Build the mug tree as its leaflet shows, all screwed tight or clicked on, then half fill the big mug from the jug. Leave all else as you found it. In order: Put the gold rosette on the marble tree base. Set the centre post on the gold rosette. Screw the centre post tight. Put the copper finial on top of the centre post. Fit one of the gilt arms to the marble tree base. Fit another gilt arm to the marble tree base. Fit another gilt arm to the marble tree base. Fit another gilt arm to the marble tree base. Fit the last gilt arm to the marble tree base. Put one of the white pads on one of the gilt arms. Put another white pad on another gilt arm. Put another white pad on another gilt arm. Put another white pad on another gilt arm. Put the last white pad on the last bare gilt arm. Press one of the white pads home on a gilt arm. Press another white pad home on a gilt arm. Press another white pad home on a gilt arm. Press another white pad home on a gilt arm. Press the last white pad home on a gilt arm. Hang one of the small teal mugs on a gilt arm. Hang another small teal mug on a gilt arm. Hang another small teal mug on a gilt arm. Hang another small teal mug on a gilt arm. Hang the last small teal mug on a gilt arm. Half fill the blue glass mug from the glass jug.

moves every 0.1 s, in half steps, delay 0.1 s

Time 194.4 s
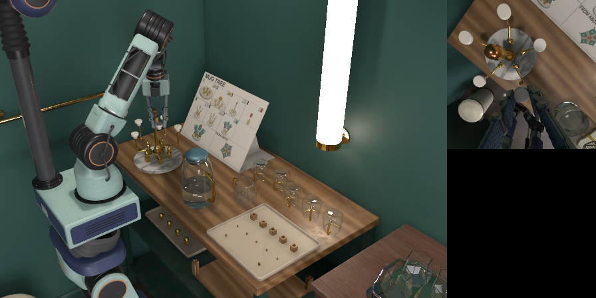C530 R437711673499600503600501507028e451600595

R497538498
R500544500
R499538502
R499526502
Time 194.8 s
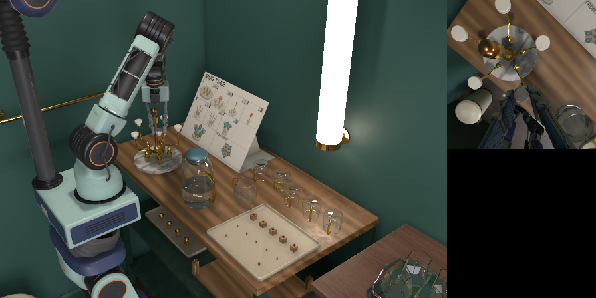C530 R436719673499600503600500508028e452603598

R500520500
R500518500
R500516500
R499518502
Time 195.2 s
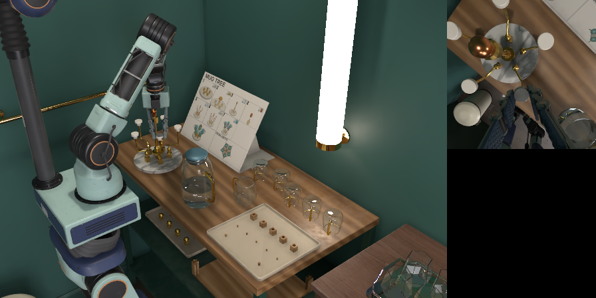C530 R436723673500600504600500508028e452604599

hold
hold
R499508502
R499496502
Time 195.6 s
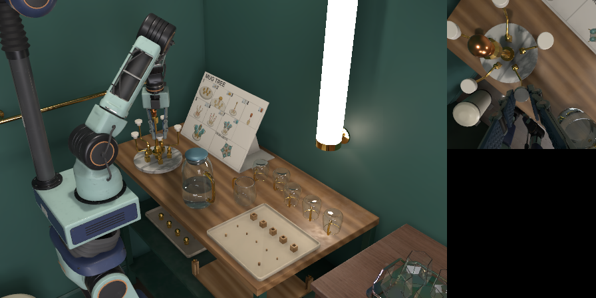C530 R436723673500600504600500508028e452604599

R500474503e505494486
R502452501
R503448500
R503460500499500502500
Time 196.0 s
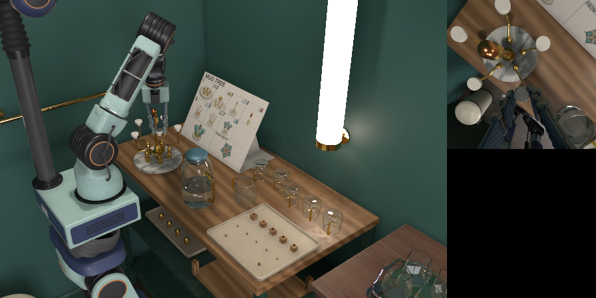C530 R436715673500600504600500508028e452601595

R503476500
R502484501
hold
hold
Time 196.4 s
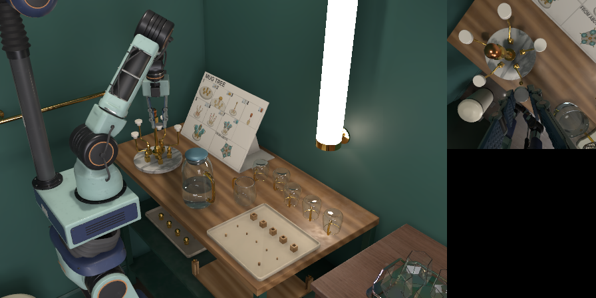C530 R437711673499600503600501508028e451600594

hold
hold
R498510499
R497524498
R496538499501500498500
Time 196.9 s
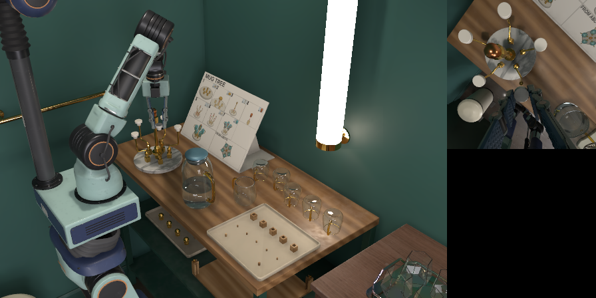C530 R436713673499600503600501508028e452601595

R497546500
R498540499
R500526500
R502518501
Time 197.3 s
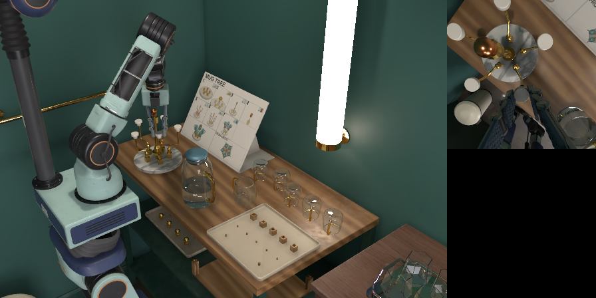C530 R436721673500600504600500508028e452604598

R500518500
R499516502
R499518502
hold
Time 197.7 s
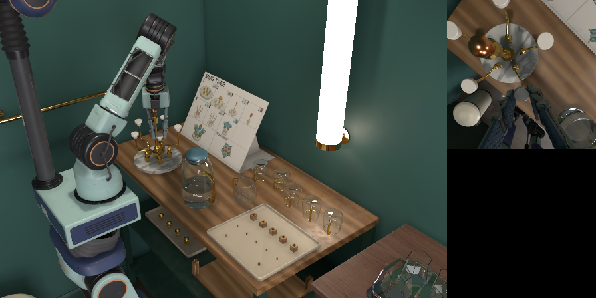C530 R436723673500600504600499508028e452604599

hold
R499508502
R499496502
R500474503
R502452501
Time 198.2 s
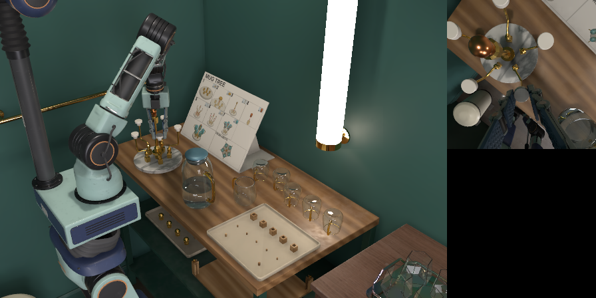C530 R436722673500600504600500508028e452603598

R503450500499500502500e500486480
R503460500e502490484
R502474501e500494490
R502484501
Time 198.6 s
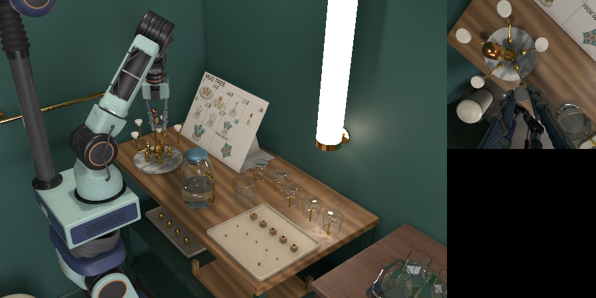C530 R436713673499600503600501508028e452601595

R500492500
hold
hold
hold
R498512499
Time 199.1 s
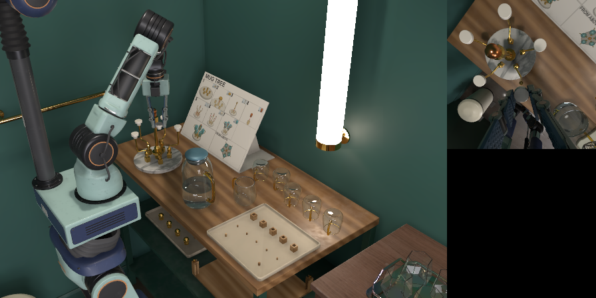C530 R437711673499600503600501508028e451600594

R497524498
R497538498
R497546500
R500540500
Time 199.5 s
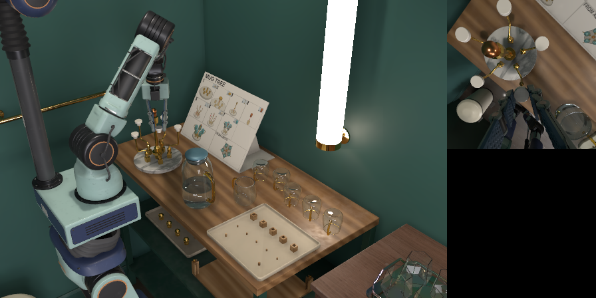C530 R436717673499600503600501508028e452603597

R499528502
R500520500
R500518500
R502514501
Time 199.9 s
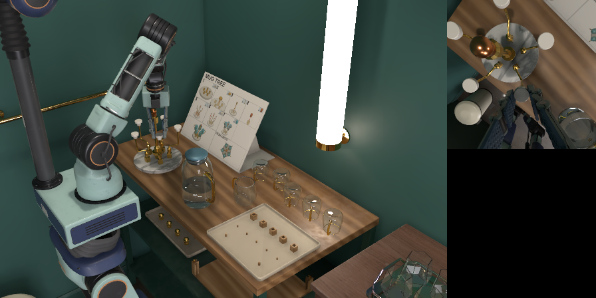C530 R436723673499600503600501508028e453604599

R500518503
R500520503
hold
hold
R498508503
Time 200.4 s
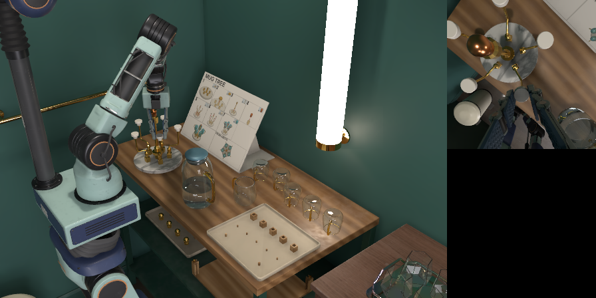C530 R436723672499600504600500508028e453605599

R498496503
R500474503
R503452500
R503448500e498482479
